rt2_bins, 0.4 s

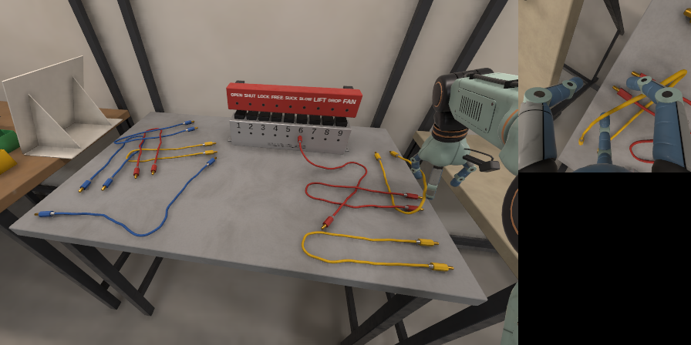R 560 -183 925, -1 -29 -96, 3 96 -29, 72, tips 0 -44 147, 39 22 147, -38 22 146. Base. Camera 92 222 1318, 75 11 -66, 14 -99 0

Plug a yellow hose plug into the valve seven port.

0 122 96 110 134 127 127 125 128 128 128 128 128 128 128 128 128 128 128 128
